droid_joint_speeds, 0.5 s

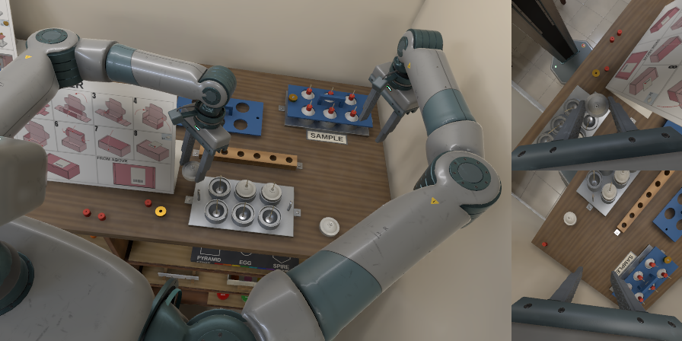R joints 97 41 -98 62 -84 90 -115, 746 -417 227, 1 0 -100, 71 71 0, 67. L joints 81 11 -87 97 95 -101 58, 492 -13 139, -24 14 -96, 50 87 0, 54. Torso joints 790. Base. Camera 25 -244 950, 54 8 -84, 32 -94 12

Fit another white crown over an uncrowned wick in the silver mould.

[0.00, 0.00, 0.00, 0.01, 0.00, 0.00, 0.01, 0.48, -0.06, -0.23, -0.08, -0.40, -0.10, 0.08, -0.18, 0.65, 0.001, 0.000, 0.000, 0.000]
